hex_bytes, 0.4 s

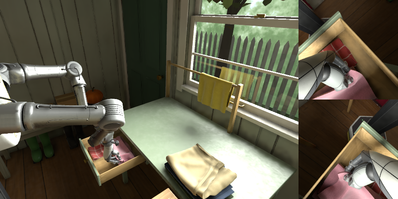R -207 851 833, 54 74 39, -60 67 -44, 0, tips 19 53 131, 26 62 136, 5 61 135, -11 55 132. L -311 851 1012, 58 75 34, 64 -67 38, 0, tips 18 -48 132, 27 -59 136, 7 -60 137, -11 -52 131. Base. Camera 1598, -1 46 89, 100 2 0

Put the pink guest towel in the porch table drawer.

84B83C7FC7CC809809FFF7E773688B81987F8448088488278008228098097C47F883D7F27FEFF57DB8C588F82676D85080A7AE82E7FF7C9808800800800
